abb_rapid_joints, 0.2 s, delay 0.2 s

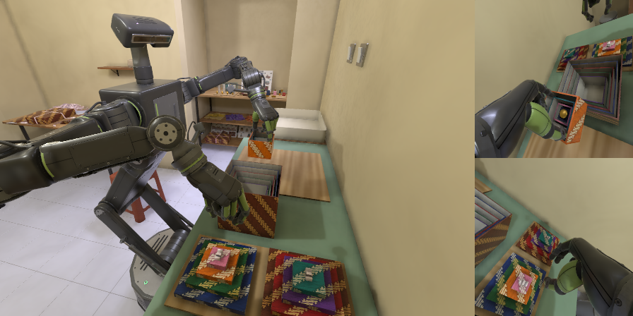R joints 102 84 -90 115 -104 69 -146, 454 -382 238, -1 0 -100, 100 0 -1, 38, tips 15 20 124, 24 74 126, 6 73 125, -10 40 66, -22 39 60. L joints 113 32 -101 106 90 -54 34, 475 16 273, 0 0 -100, -72 70 0, 53, tips 15 0 125, 15 -93 126, 6 -44 74, -10 -40 66, -21 -38 55. Torso joints 414. Base. Camera 574 -729 581, -22 85 -47, 97 25 0
T_ROB_R: MoveAbsJ [101.8,83.8,-90.4,115.1,-103.7,68.5,-146.0], vmax, fine, tool0;
T_ROB_R: g_MoveTo 38.0;
T_ROB_R: Set_thumb [14.9,20.3,124.3];
T_ROB_R: Set_index [23.6,73.5,125.7];
T_ROB_R: Set_middle [6.0,73.1,125.3];
T_ROB_R: Set_ring [-9.7,40.1,66.2];
T_ROB_R: Set_little [-21.5,39.0,59.7];
T_ROB_L: MoveAbsJ [113.3,32.4,-100.8,106.2,89.5,-54.3,34.3], vmax, fine, tool0;
T_ROB_L: g_MoveTo 52.9;
T_ROB_L: Set_thumb [15.0,-0.3,125.1];
T_ROB_L: Set_index [15.3,-92.6,126.0];
T_ROB_L: Set_middle [6.4,-43.7,74.0];
T_ROB_L: Set_ring [-9.7,-40.0,65.9];
T_ROB_L: Set_little [-21.4,-38.0,54.7];
Set_torso [413.9];
Set_base [0.0,0.0,0.0];

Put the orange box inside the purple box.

T_ROB_R: MoveAbsJ [101.9,83.7,-90.3,115.2,-103.7,68.7,-145.9], vmax, fine, tool0;
T_ROB_R: g_MoveTo 37.8;
T_ROB_R: Set_thumb [15.1,20.7,124.3];
T_ROB_R: Set_index [23.7,73.7,125.5];
T_ROB_R: Set_middle [6.0,73.3,125.3];
T_ROB_R: Set_ring [-9.7,40.9,66.2];
T_ROB_R: Set_little [-20.5,39.1,59.7];
T_ROB_L: MoveAbsJ [115.8,17.6,-98.4,97.7,90.7,-56.5,41.4], vmax, fine, tool0;
T_ROB_L: g_MoveTo 62.3;
T_ROB_L: Set_thumb [15.0,6.4,123.9];
T_ROB_L: Set_index [15.2,-98.9,124.8];
T_ROB_L: Set_middle [5.6,-43.7,73.7];
T_ROB_L: Set_ring [-9.8,-40.1,65.7];
T_ROB_L: Set_little [-21.2,-38.1,54.5];
Set_base [0.1,0.0,0.0];
